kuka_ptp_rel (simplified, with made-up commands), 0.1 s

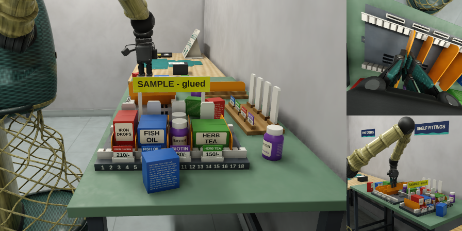R joints 155 49 13 134 -72 -53 72, 518 -318 127, 1 0 -100, 33 94 1, 2. Torso joints 604. Base. Camera 222 -1395 384, 34 88 -33, 93 -36 -1

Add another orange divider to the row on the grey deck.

PTP_REL {A1 -0.51, A2 0.01, A3 -0.24, A4 0.16, A5 -0.82, A6 0.55, A7 0.48}
GRIP(0.2)
